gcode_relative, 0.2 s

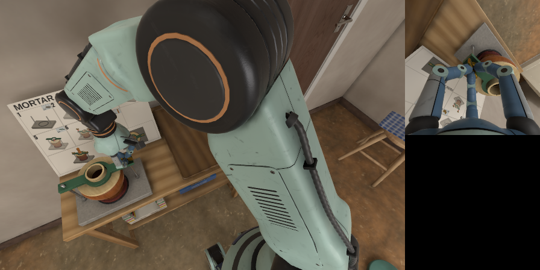R 398 301 176, 0 0 -100, -34 94 0, 6, tips 0 -9 142, 11 6 143, -11 3 142. Base. Camera 39 182 706, 54 -22 -82, -38 -93 0

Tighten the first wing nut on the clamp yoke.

G91 G1 X-0.5 Y-0.1 Z0.1 A0.2 B-0.1 C-25.1 S0.0
M100 (thumb) 0.0 -1.1 1.0
M100 (index) 2.2 1.1 1.1
M100 (middle) -1.8 0.4 1.0
